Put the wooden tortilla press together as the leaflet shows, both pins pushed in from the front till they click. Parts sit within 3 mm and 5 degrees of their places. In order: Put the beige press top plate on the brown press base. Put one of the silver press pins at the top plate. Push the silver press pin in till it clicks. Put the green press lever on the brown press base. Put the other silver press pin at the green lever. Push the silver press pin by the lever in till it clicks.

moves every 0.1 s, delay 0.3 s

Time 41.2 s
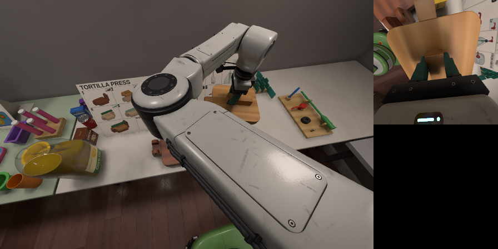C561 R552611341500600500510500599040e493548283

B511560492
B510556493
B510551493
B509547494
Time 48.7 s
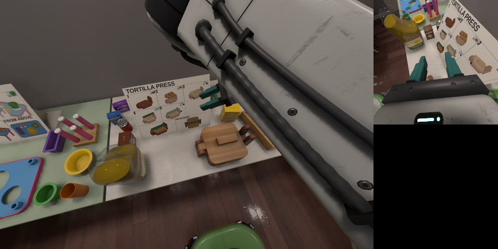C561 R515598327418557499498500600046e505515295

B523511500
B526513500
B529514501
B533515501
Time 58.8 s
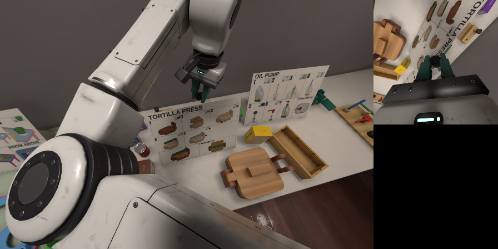C561 R513585321496600500414497551025e471544253

B440475500
B442476500
B446477499
B453480499
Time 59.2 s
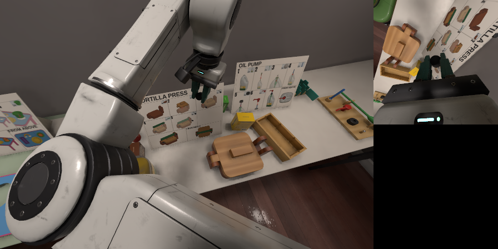C561 R512585321496600500414496551025e471544253

B461483500
B470487500
B479492500
B490496500
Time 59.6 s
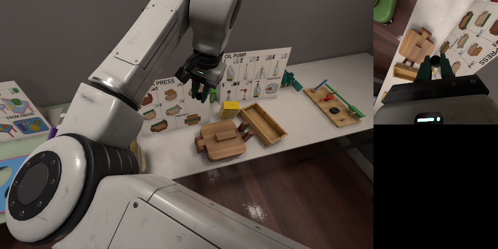C561 R512584321496600500414496551025e471544253

hold
hold
hold
hold
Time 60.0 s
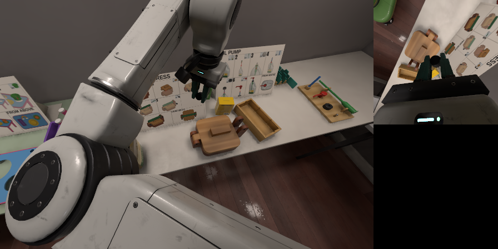C561 R512585321496600500414496551025e471544253

hold
R501513497501499499500e496497492 B500500500
R503528494503496498500e494499485
R506545491508490495500e494520472
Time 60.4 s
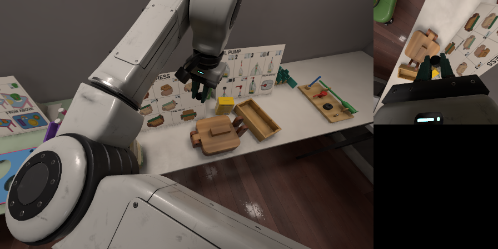C561 R512585321496600500414496551025e471544253

R509557490512485491500e498546459
R511563486515481488500e504563445
R512561482516479486500e513568432
R512557477516478483500e524567422
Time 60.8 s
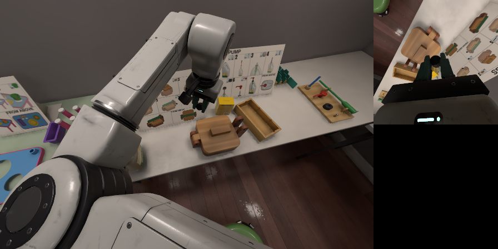C561 R515603317502600510408498539025e470553242

R511552473515478482500e535561416
R509546471513480481500e544551417
R508541470512482481500e549538422
R506539467511483481500e550525427
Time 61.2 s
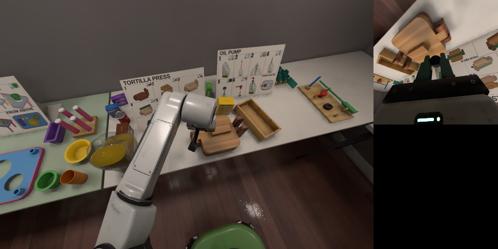C561 R520628308518592535402515509025e479581211

R506539462510484480500
R504539458509485479500
R501539454508487481500
R499537458507490484500e547503462
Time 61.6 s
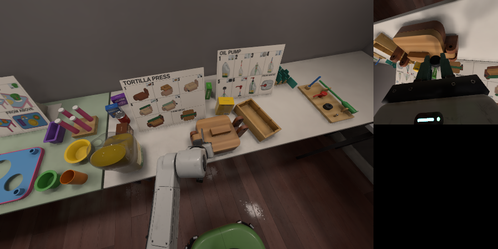C561 R523645294531577556410543490025e500593179

R497526482504494490500
R496513505501498495500
R497505511
R498501505500500500500
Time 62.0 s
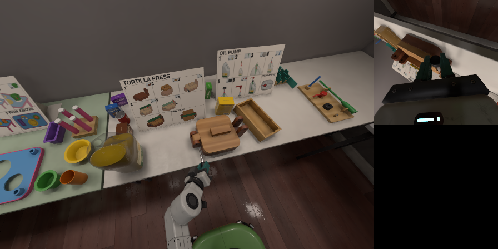C561 R523659280537563568425564482025e518595164

R499499502
hold
hold
hold
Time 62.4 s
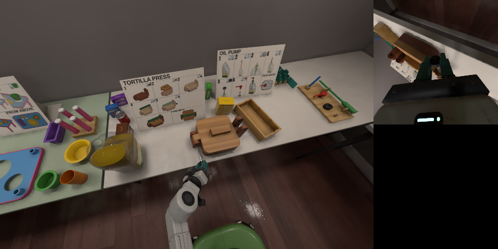C561 R522661282538563568426564482025e517596167

R500499502
R500499505
R500499507
R499499507
R498500508
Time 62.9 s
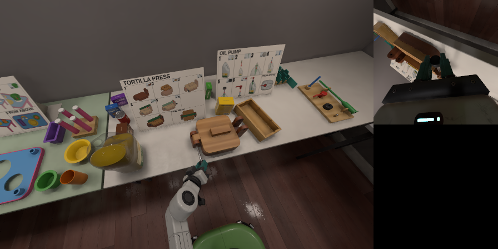C561 R522660284538563568426564482025e517597168

R498500509
R497499511
R497499512
R497500513
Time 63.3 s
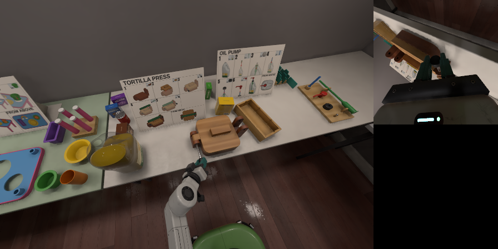C561 R521660287538563568426564482025e515598170

R497500514
R498500512
R498499509
R498499506
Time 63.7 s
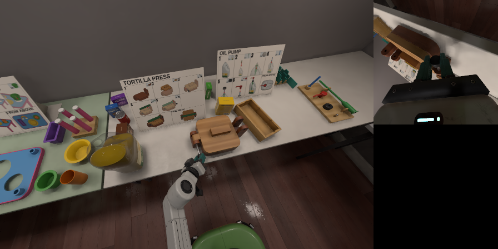C561 R520660293538563568426564482025e513600175

hold
hold
hold
R500500500501500500510
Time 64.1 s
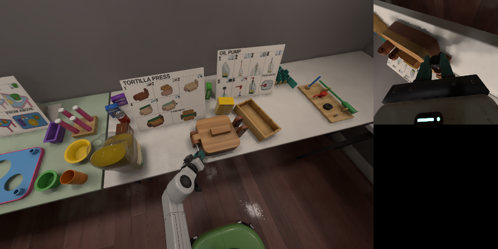C561 R519660295538563567426564482025e512600178

R500500500500500500509
R500499501500500500500
hold
hold
hold
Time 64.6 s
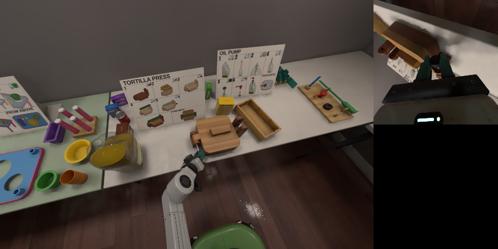C561 R519660295538563567425564482026e512600178

R498496495500500500540
R494489487500500501540
R492486486501504507540
R494488492501512518540
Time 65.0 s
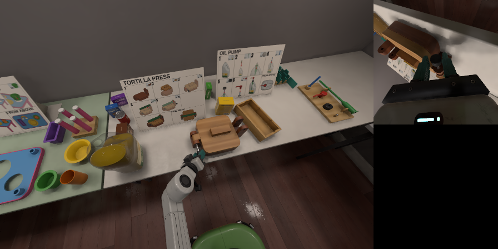C561 R519660295538563568426564482034e512600177

R497491499501518526540
R499493503501522529540
R499495504501524529539
R500496505500525529500e473486518
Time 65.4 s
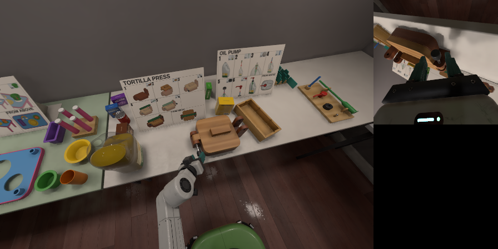C561 R516655291533570563411546495055e505593174

R500496505498525528500
R500496505497526527500
R500496505496527526500
R500496505495528525500
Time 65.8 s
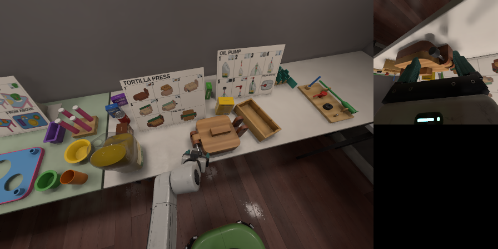C561 R516653293521582553405506530091e493587182

R500497505493529524500
R500497506492529523500
R501498507492529521500
R501498507491529519500
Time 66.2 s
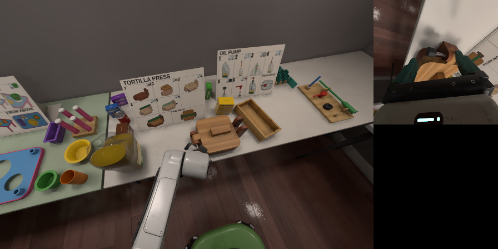C561 R516652295509591540429477566094e480578197

R501499507492524515500
R501502507494516510500
R501503505496509505500
hold
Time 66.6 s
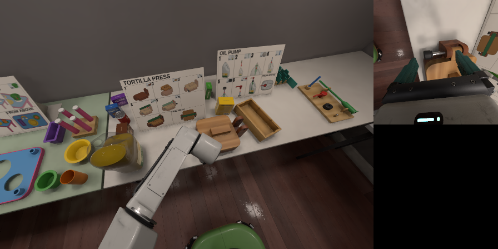C561 R516651298496596528469472591094e472569218

hold
R500500500
hold
R500503501
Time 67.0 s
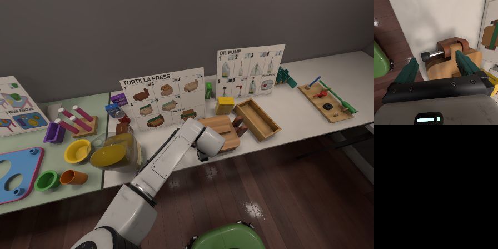C561 R517652300494597525478474594094e472567223

R500508502
R500512503
R500512503
R499510503e504509500
R500508503e504508500
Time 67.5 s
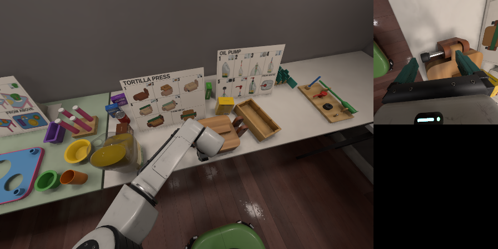C561 R517654300494597525477474594094e472569224

R500505502500500500488
hold
R500499500500500500482
R500498502
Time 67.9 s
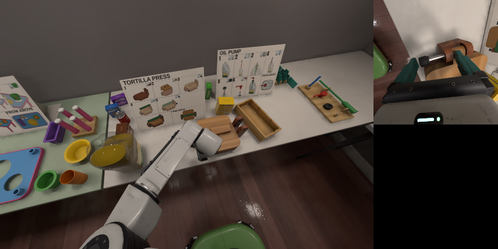C561 R516658302494597525477474594094e474572224

R499498504500500500475
R499498505
R499499504501500500483
R499499502
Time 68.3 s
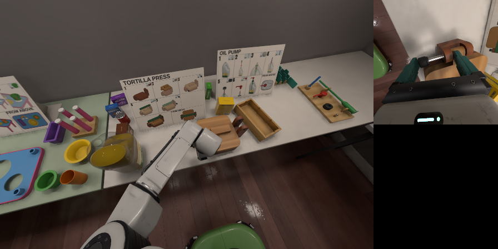C561 R516658302494597525477475594083e474572225

R499499501500500500489
R499499503
R499499502499500500490
R499499503
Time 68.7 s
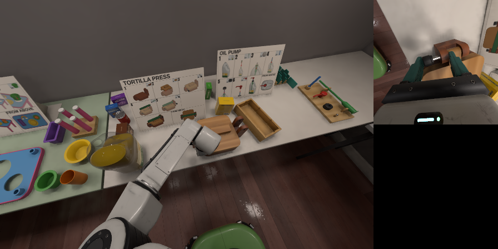C561 R516658304494596526478474594062e474571226

R500500501
R500500501
hold
hold
